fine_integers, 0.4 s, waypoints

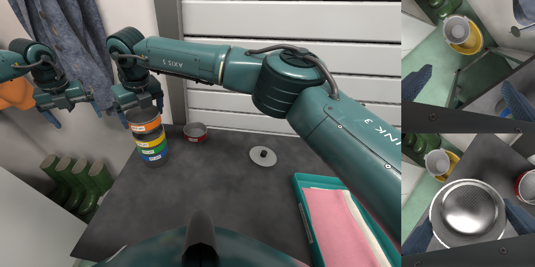R 500 176 201, 19 15 -97, 64 -77 1, 101. L 532 410 168, 10 7 -99, 49 -87 -1, 110. Base. Head 0 43. Camera 112 0 493, 73 0 -68, 0 -100 0
49966,17559,20140,-28621,-10432,-3595,10147,53248,41016,16847,-29932,-7917,-1790,11000,0,0,0,-3,7522

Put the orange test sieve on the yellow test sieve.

49706,17373,17425,-28537,-10520,-3601,9175,53231,40956,16883,-29967,-7807,-1917,11000,-5,-10,-2,-15,7504
